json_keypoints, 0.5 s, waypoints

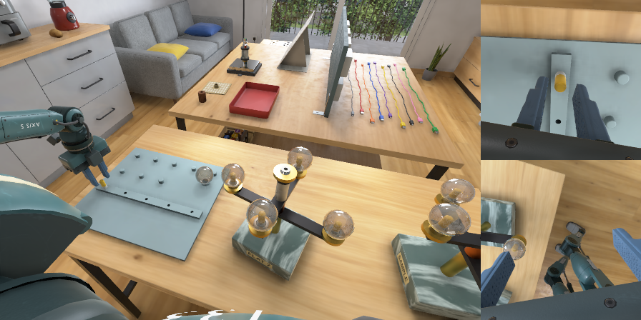R 330 -441 371, -1 -1 -100, -78 -62 1, 110. L 338 647 60, 0 0 -100, 100 -1 0, 29. Base. Head 28 42. Camera 103 39 579, 66 35 -67, 47 -88 0
{"right": {"points": [331.6, -439.7, 490.8, 381.0, -400.2, 369.9, 279.1, -480.9, 371.8]}, "left": {"points": [337.9, 648.0, 180.0, 362.4, 647.3, 60.0, 313.5, 647.6, 60.0]}, "base": [0.0, 0.0, 0.000], "head": [0.488, 0.735]}

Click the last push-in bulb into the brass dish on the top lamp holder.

{"right": {"points": [331.2, -439.1, 490.4, 380.6, -400.0, 369.4, 278.8, -480.9, 371.5]}, "left": {"points": [338.2, 647.2, 159.5, 362.2, 647.5, 39.4, 313.3, 647.9, 39.6]}, "base": [0.2, 0.1, 0.000], "head": [0.480, 0.730]}
